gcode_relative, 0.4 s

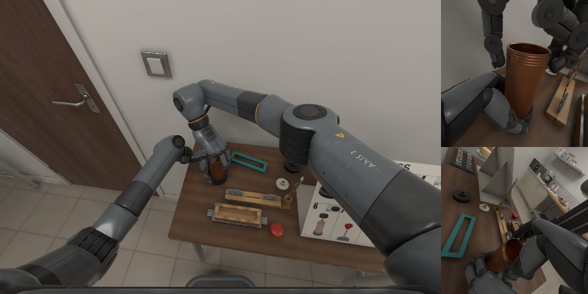R 506 12 138, 0 -1 -100, -77 -64 1, 57, tips 16 9 123, 27 82 124, 6 83 124, -13 42 59. L 515 10 23, -43 -51 -74, -76 65 -1, 63, tips 17 -1 124, 26 -79 125, 6 -82 125, -14 -43 56. Base. Head 0 53. Camera 124 1 699, 61 0 -79, 0 -100 0

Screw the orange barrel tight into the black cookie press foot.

T1 G91 G1 X2.1 Y-0.2 Z-0.3 A0.0 B0.4 C47.0 S57.2
T1 M100 (thumb) 1.2 1.1 0.0
T1 M100 (ring) 0.2 -1.2 4.6
T2 G91 G1 X0.0 Y0.0 Z0.0 A0.0 B0.0 C0.0 S48.0
